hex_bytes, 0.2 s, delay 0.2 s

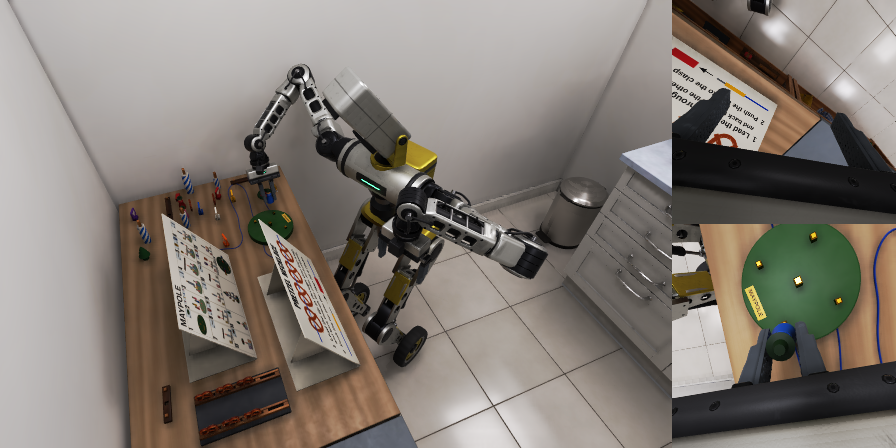R -253 1055 1163, 18 91 -37, -92 3 -39, 25. L 159 832 665, 0 100 0, 72 0 -69, 110. Base. Camera 1147, 0 72 70, 100 1 0

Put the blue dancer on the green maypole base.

7F77FA80C7F77F37FCFFF800800800800800800000800800800
